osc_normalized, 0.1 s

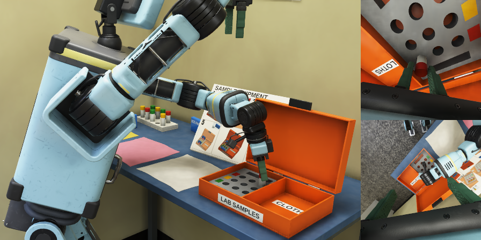R 430 -45 534, 0 0 -100, 0 100 0, 110. L 558 -31 77, 24 -4 -97, 21 98 1, 31. Base. Camera 93 -1263 636, 15 95 -28, 99 -15 2

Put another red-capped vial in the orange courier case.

[0.000, 0.000, 0.000, 0.000, 0.000, 0.000, -1.00, 0.000, 0.000, 0.056, 0.000, 0.000, 0.000, 0.44, 0.000, 0.000, 0.000]
